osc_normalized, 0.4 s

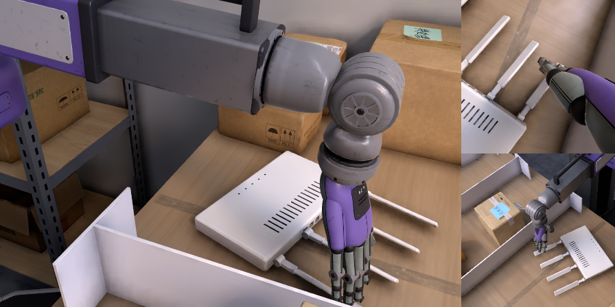R 104 -598 96, 19 64 -74, -22 -71 -67, 26, tips 55 104 74, 26 140 93, 4 150 97, -18 141 93, -40 121 80. Camera -364 -686 528, 76 33 -56, 40 -91 1

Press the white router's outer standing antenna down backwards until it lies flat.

[0.054, 0.184, 0.442, 0.000, 0.000, 0.000, 0.42, 0.000, 0.000, 0.000, 0.000, 0.000, 0.000, 0.005, -0.003, 0.001, 0.000, 0.000, 0.000, 0.000, 0.000, 0.000]
